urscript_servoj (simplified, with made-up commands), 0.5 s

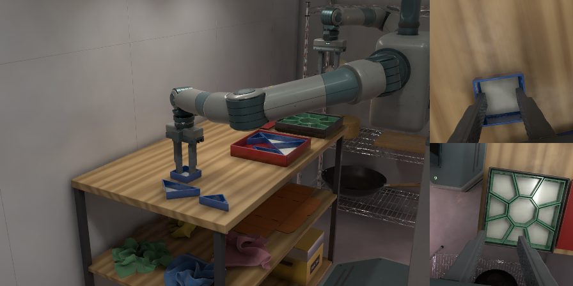R joints 118 66 -101 133 -71 93 -23, 419 -320 229, 0 0 -100, 100 -1 0, 52. L joints 77 58 -84 88 -97 85 -67, 628 449 20, 0 0 -100, -99 12 0, 48. Torso joints 633. Base. Camera -256 1650 637, 51 -80 -33, -85 -53 -1
right: servoj([2.0677, 1.1450, -1.7692, 2.3191, -1.2468, 1.6204, -0.3999])
right: rq_move(151)
left: servoj([1.3415, 1.0148, -1.4596, 1.5342, -1.6910, 1.4809, -1.1682])
left: rq_move(159)
set_torso([0.633])
set_base([0.000, 0.000, 0.0000])

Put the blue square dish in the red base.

left: servoj([1.4308, 1.0079, -1.4172, 1.6363, -1.6454, 1.6071, -0.9835])
left: rq_move(142)
set_base([0.000, 0.000, 0.0002])
